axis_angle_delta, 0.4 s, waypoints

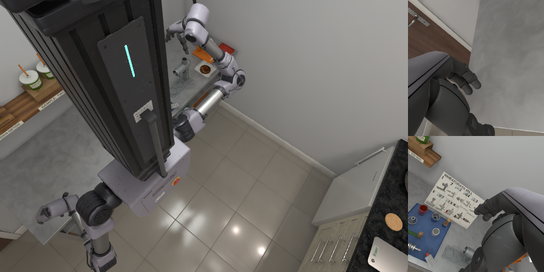R 314 -486 677, 0 0 -100, 100 0 0, 96, tips 15 -12 123, 26 105 124, 5 106 125, -16 106 122, -40 102 103. L 347 425 117, -8 7 -99, -82 -57 2, 58, tips 15 -10 125, 24 -83 125, 5 -83 125, -14 -84 122, -36 -84 110. Base. Camera -317 138 1475, 26 -39 -88, -75 -65 7

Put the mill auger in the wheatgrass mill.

right position: 0.0 -0.1 0.0; thumb: 0.0 0.0 0.0; index: 0.0 0.0 0.0; ring: 0.0 0.0 0.0
left position: 0.0 -0.1 0.0; gripper: 5.7; thumb: 0.0 0.0 0.0; index: 0.0 0.0 0.0; middle: 0.0 0.0 0.0; ring: 0.0 0.0 0.0; little: 0.0 0.0 -0.1
base: -0.6 -7.6 -9.8
